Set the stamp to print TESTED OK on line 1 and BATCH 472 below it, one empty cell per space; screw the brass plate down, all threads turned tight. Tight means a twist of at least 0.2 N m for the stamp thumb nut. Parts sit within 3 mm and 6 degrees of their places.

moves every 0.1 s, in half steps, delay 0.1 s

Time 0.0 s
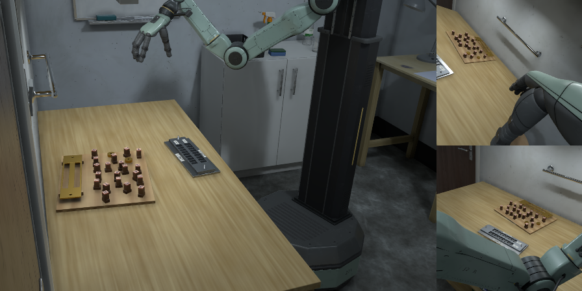C526 R445632728500600500422500437115t519487648i527625649m505626650r484626645e529631740

hold
B500500501
B500500504
B500500507
B500500511
B500500515
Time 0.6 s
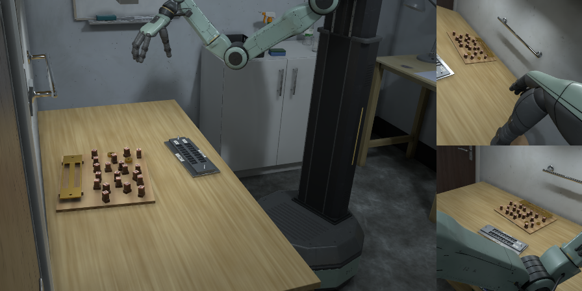C526 R445632726500600500423500436115t519487648i527625649m505626650r484626645e529631739

B500500519
B500500522
R501500498 B500500525
B500500528
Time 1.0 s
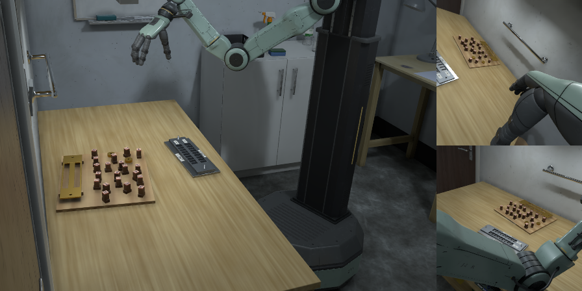C526 R446632716500600500427500432115t519487648i527625649m505626650r484626645e529631733

B500500532
B500500535
B500500538
R501500498 B500500541
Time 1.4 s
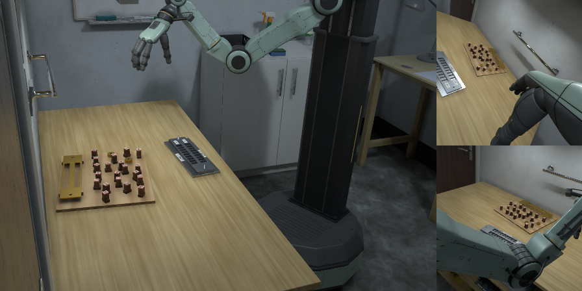C526 R449632699500600500433500425115t519487648i527625649m505626650r484626645e530631724

B500500545
B500500547
R501498498 B500500550
B500500552
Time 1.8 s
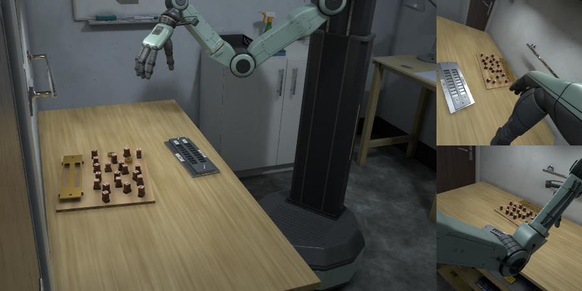C526 R456632676500600500444500417115t519487648i527625649m505626650r484626645e533631712

B500500554
B500500556
R500500500 B500500559
B500500562
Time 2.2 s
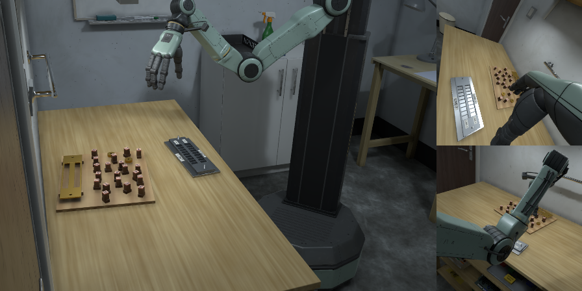C526 R468632649500600500458500409115t519487648i527625649m505626650r484626645e538631697

B500500563
R501500498 B500500564
B500500566
B500500568
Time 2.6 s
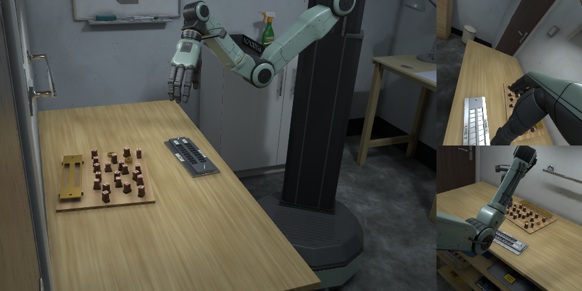C526 R488632621500600500477500403115t519487648i527625649m505626650r484626645e547631681

B500500568
B500500569
B500500571
B500500571
